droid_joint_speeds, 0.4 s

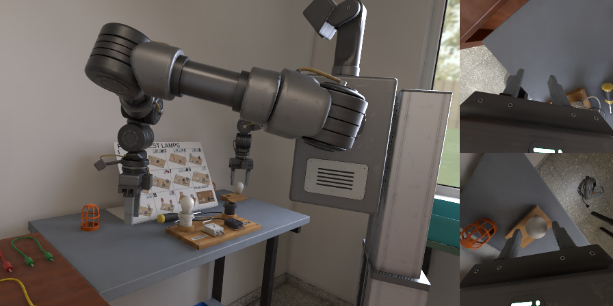R joints 105 68 -127 83 -69 9 -22, 458 -600 76, 0 0 -100, -81 -59 0, 62. L joints 102 19 -114 98 -69 9 8, 531 159 116, 0 0 -100, 35 -94 0, 50. Torso joints 749. Base. Camera 63 834 403, 30 -95 -12, -95 -31 9

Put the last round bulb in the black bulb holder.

[-0.15, -0.01, 0.10, -0.04, 0.05, -0.03, -0.02, 0.44, 0.02, 0.00, 0.01, 0.01, -0.01, 0.01, 0.00, 0.54, -0.008, 0.000, 0.000, 0.000]
